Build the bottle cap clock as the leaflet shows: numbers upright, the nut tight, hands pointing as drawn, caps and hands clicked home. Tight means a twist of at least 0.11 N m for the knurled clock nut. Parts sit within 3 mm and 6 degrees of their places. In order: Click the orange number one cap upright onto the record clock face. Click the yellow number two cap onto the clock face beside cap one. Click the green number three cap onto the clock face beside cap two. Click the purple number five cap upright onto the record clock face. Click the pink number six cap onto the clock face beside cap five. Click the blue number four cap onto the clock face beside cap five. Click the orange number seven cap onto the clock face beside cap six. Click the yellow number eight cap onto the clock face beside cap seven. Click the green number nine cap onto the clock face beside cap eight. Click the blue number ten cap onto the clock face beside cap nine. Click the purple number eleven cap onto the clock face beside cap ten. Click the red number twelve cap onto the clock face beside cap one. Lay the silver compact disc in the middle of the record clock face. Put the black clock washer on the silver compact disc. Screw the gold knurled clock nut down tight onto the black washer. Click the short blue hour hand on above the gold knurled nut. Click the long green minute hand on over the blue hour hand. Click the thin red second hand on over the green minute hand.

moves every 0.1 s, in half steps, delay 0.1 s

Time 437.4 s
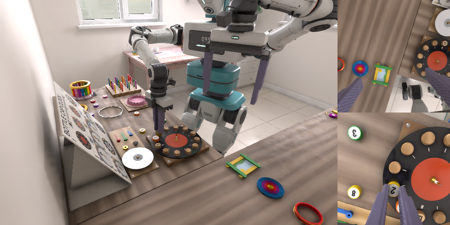C529 R489624429500600500565500424016e462536496 L542558378500600500417500557128e609505409

hold
R500504500
R500512500
R500520500
R500524500
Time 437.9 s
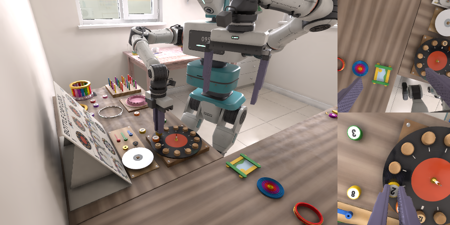C529 R489625429500600500565500424016e462536495 L542558378500600500417500557128e609505409

R499532502
R499536502
R499538502
hold
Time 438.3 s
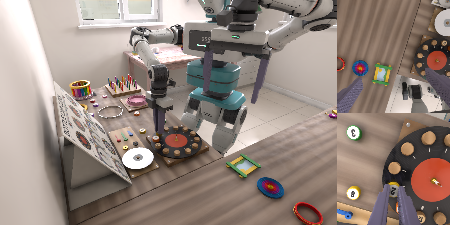C529 R489625429500600500565500424016e462537495 L542558379500600500418500557128e609505409

hold
R499522502
R499508502
R499492502
R501478509500500500508
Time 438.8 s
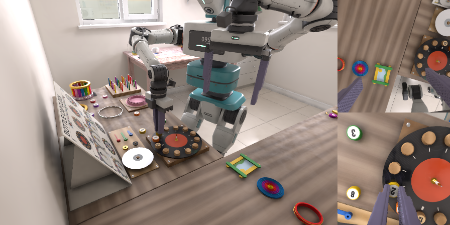C529 R489625429500600501565501424016e462536496 L542559378500600500417500556128e609506409

R503472542498502499500e471464530
R508478580498506499517
R509488604500508500500
R511498611502506501508
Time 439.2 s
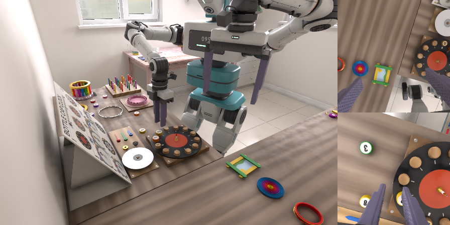C529 R490620441500600499563500422033e456530502 L542558378500600500418500557128e609505409

R510508609502506501500
R509516598503506499500
R507524565501506498500
R503528531
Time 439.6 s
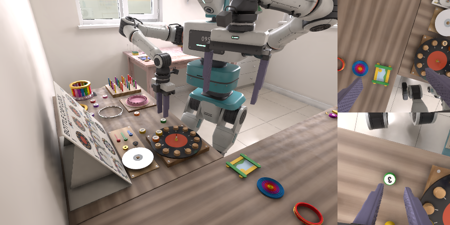C529 R492623463500600499559499419041e446527516 L542558378500600500417500557128e609505409

R502520511
R501508503502500501503
R500500500
hold
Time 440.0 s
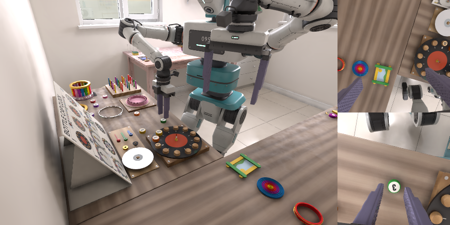C529 R492626465499600500558500419044e446528516 L542558378500600500417500556128e609505409

hold
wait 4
R501500498
hold
R500500500
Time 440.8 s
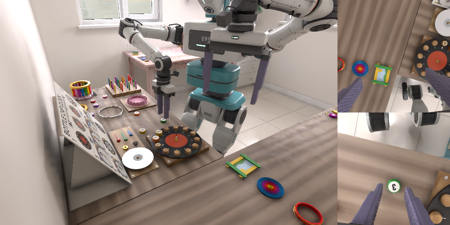C529 R492625465499600500558500419044e446528516 L542558378500600500417500557128e609505409

hold
R500502500
R500516500e501502496
R500532500501500498500e503512493
R502538501
R499536502
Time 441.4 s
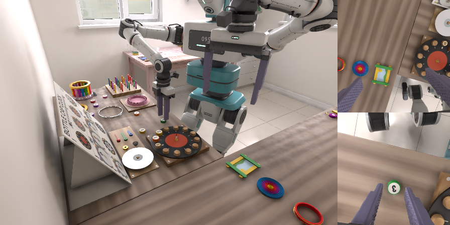C529 R492630465500600500558500419044e447531515 L542558378500600500417500556128e609506409

R500522500
hold
hold
R500500500500500500474
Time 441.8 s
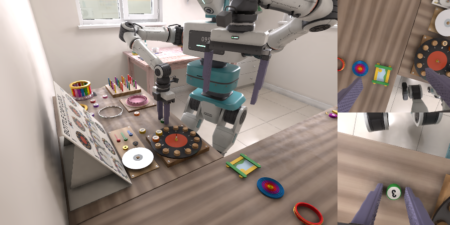C529 R492634465500600500558500419044e447532514 L542558378500600500417500557128e609506409

hold
hold
hold
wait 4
R500480500500504500500
